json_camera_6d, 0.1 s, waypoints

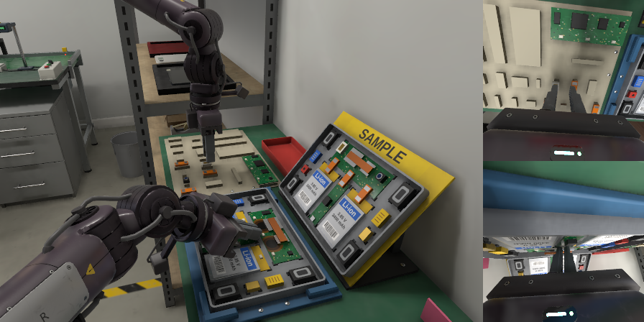R 19 124 576, 68 28 68, -55 -41 73, 3. L -78 -16 790, 1 88 47, 28 45 -85, 23. Base. Camera 399, 0 -88 -47
{"right": {"position": [0.019, 0.124, 0.576], "rotation": [-0.482, 0.867, 0.127, -0.549, -0.412, 0.727], "gripper": 0.003}, "left": {"position": [-0.078, -0.016, 0.790], "rotation": [0.960, -0.139, 0.244, 0.281, 0.451, -0.847], "gripper": 0.023}, "base": [0.000, 0.000, 0.000]}

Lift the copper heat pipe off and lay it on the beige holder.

{"right": {"position": [0.014, 0.147, 0.583], "rotation": [-0.518, 0.852, 0.077, -0.549, -0.400, 0.734], "gripper": 0.006}, "left": {"position": [-0.028, 0.014, 0.722], "rotation": [0.960, -0.139, 0.245, 0.281, 0.452, -0.846], "gripper": 0.071}, "base": [0.000, 0.000, 0.000]}
